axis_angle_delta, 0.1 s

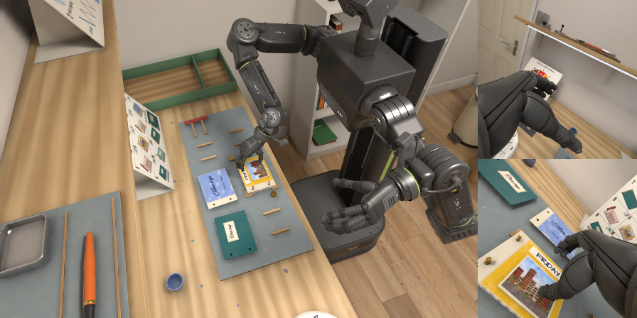R 443 46 66, 2 0 -100, 99 11 2, 59, tips 13 5 104, 20 75 105, 5 79 105, -8 34 56, -18 33 50. L 397 456 410, 72 -56 -41, -64 -76 -8, 81, tips 13 10 103, 18 -89 104, 3 -90 105, -11 -90 102, -24 -88 86. Base. Camera 631 736 946, -13 -63 -76, -95 29 -7

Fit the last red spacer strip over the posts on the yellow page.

right position: 1.9 -4.7 0.3; rotation: 0.00 0.01 1.00 11.0; gripper: 3.8; thumb: 0.0 1.4 0.0; index: 0.0 -1.1 0.0; middle: 0.0 -1.2 0.0; ring: 0.0 0.0 0.0; little: 0.0 0.0 0.0
left position: 0.0 -0.1 0.0; rotation: -0.80 0.10 0.59 0.1; thumb: 0.0 0.0 0.0; ring: 0.0 0.0 0.0
base: 0.0 0.0 0.0
